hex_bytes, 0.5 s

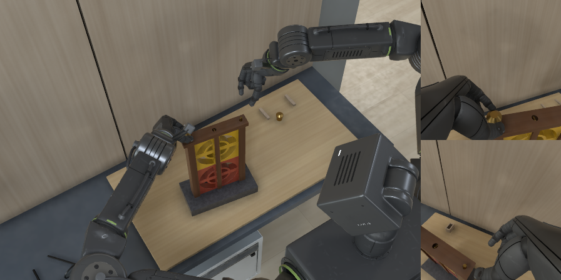R 40 955 833, -25 90 -36, -45 22 87, 24, tips 13 15 104, 13 65 105, 5 37 63, -8 34 56, -18 33 50. L -107 984 751, 52 78 34, 53 2 -85, 10, tips 12 -22 104, 13 -54 106, 6 -36 61, -8 -34 54, -18 -33 48. Base. Camera 1304, -4 80 59, 100 5 0

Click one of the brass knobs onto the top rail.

75285F8407F48397DDB478008008008008008008008008008008008008008008007F98097FF800800800E817FA8248097FC7CE8198018007F38008007F4800800800800800800
